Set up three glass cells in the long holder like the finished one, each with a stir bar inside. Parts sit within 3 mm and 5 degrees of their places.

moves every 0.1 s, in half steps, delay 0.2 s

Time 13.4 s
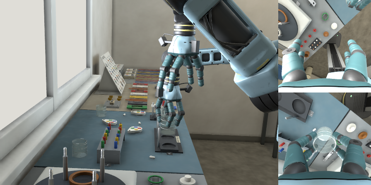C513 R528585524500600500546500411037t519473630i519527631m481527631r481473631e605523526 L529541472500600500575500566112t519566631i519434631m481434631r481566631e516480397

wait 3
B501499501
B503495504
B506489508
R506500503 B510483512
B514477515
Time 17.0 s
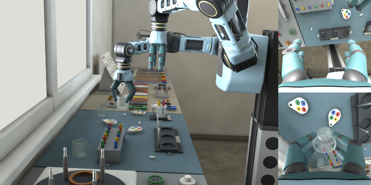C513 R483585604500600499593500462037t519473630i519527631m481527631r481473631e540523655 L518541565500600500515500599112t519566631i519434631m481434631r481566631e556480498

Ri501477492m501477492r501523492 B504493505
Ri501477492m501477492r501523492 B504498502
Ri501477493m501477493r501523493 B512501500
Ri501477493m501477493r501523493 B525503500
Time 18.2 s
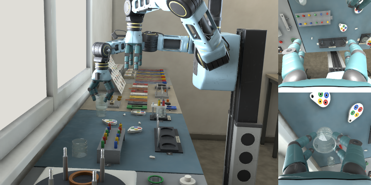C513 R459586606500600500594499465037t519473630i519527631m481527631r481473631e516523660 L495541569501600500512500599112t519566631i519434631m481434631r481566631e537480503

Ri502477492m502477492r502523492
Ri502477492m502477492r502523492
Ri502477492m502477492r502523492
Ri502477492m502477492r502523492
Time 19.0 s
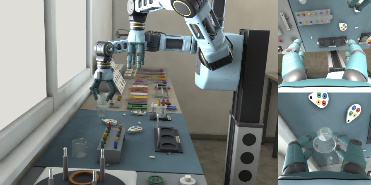C513 R461585606500600500594500465037t519473630i519527631m481527631r481473631e517523659 L497540568500600500512500599112t519566631i519434631m481434631r481566631e537480503

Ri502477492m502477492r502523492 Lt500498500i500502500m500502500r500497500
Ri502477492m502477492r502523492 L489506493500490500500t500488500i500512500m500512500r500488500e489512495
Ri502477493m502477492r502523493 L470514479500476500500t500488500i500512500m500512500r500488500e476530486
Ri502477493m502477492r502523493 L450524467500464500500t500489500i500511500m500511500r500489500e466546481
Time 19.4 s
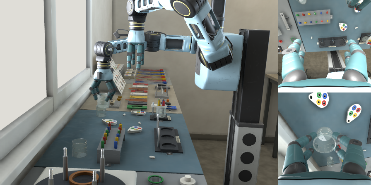C513 R461585606500600500594500465037t519473630i519527631m481527631r481473631e517523659 L497541569500600500512500599112t519566631i519434631m481434631r481566631e537480503

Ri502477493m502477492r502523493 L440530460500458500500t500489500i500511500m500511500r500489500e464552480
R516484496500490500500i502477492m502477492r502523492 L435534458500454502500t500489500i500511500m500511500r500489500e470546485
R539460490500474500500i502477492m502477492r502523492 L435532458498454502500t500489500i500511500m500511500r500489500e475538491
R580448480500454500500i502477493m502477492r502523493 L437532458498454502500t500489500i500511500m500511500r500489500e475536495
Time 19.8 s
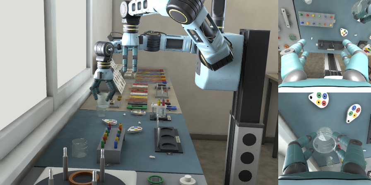C513 R461585606500600500594500465037t519473630i519527631m481527631r481473631e517523659 L491543565500600501498499600091t519553631i519446631m481446631r481554631e533486501

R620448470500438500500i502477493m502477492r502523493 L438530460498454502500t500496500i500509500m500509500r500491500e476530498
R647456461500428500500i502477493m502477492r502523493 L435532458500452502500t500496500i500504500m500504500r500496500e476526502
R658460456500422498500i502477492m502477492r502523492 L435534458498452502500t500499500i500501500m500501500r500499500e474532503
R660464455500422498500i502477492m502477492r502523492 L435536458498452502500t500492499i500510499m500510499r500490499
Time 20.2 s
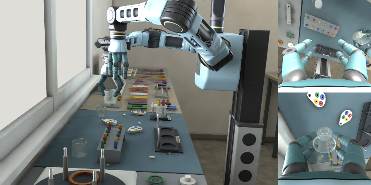C513 R472578603499600500599501487037t519473630i519527631m481527631r481473631e518518665 L478550556500600500467500594063t519539631i519460631m481460632r481540631e529493499

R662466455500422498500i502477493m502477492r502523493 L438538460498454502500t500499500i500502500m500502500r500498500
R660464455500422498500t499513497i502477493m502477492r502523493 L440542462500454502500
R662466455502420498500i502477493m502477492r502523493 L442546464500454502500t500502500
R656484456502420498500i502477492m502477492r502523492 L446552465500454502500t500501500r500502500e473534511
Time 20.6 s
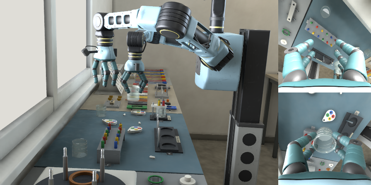C513 R499572595499600500595501532037t519473630i519527631m481527631r481473631e519514669 L466556549501600500442500581052t519534631i519466631m481466631r481534631e525498499

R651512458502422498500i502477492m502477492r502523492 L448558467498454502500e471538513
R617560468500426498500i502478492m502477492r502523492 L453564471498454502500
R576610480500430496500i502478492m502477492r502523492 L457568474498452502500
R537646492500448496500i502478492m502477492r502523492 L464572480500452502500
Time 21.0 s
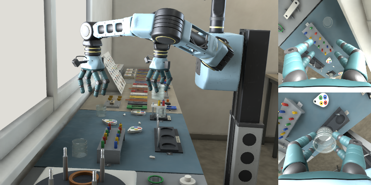C513 R525569587499600500570501571038t518473630i519527631m481527631r481473631e519511663 L456565542501600501422500562057t519536631i519464631m481464631r481536631e521503501

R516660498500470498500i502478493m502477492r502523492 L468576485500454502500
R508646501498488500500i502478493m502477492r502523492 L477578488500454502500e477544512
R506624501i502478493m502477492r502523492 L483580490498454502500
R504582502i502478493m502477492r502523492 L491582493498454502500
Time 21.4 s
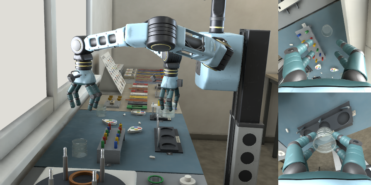C513 R534591585500600501543499590038t518473630i519527630m481527631r481473631e517521657 L449578538501600500407501538057t519537631i519464631m481464631r481537631e516509504

R504542502i502478493m502477492r502523492 L496584496498458502500
Ri502478493m502477492r502523492 L498580500500470502500
Ri502478493m502477492r502523492 L500576500
Ri502478493m502477492r502523492 L502556502500494502500
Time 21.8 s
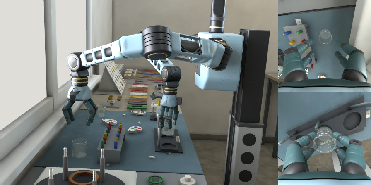C513 R535608584500600500542500591038t518473630i519527630m481527631r481473631e517529655 L446592536500600500401500511057t519537631i519464631m481464631r481537631e513516506

Ri502478493m502477492r502523492 L504530502
Ri502478493m502477492r502523492
Ri502478493m502477492r502523492 L504500502500500500500
Ri502478493m502477492r502523492
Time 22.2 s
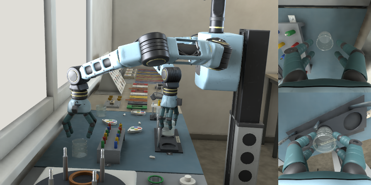C513 R535608585500600500542500591038t518473630i519527630m481527631r481473631e517529655 L446603536500600500400500504057t519537631i519464631m481464631r481537631e512520507

Ri502478493m502477492r502523492 L502498502
R500500502i502478493m502477492r502523492
Ri502478493m502477492r502523492
Ri502478493m502477492r502523492
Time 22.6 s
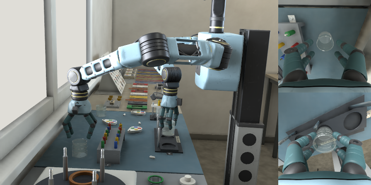C513 R535608585500600500542500591038t518473630i519527630m481527631r481473631e517529655 L446604536500600500400500504057t519537631i519464631m481464631r481537631e512521507

Ri502478493m502477492r502523492
Ri502478493m502477492r502523492 L504494504
Ri502478493m502477492r502523492
Ri502478493m502477492r502523492
Ri502478493m502477492r502523492
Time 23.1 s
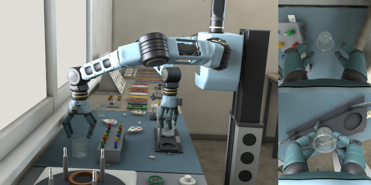C513 R535608585500600500542500591038t518473630i519527630m481527631r481473631e517529655 L446603536500600500400500504057t519537631i519464631m481464631r481537631e512520507

Ri502478493m502477492r502523492
Ri502478493m502477492r502523492
R500502502i502478493m502477492r502523492
R500510502i502478493m502477492r502523492
R500520502i502478493m502477492r502523492
R502526502i502478493m502477492r502523492
R502526502i502478493m502477492r502523492
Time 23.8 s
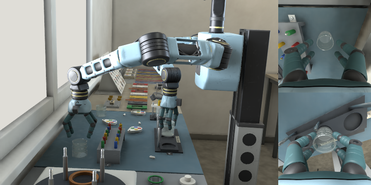C513 R535609585500600500542500591038t518473630i519527630m481527631r481473631e517530655 L446603536500600500400500504057t519537631i519464631m481464631r481537631e512520507

R502518502i502478493m502477492r502523492
Ri502478493m502477492r502523492
Ri502478493m502477492r502523492
Ri502478493m502477492r502523492
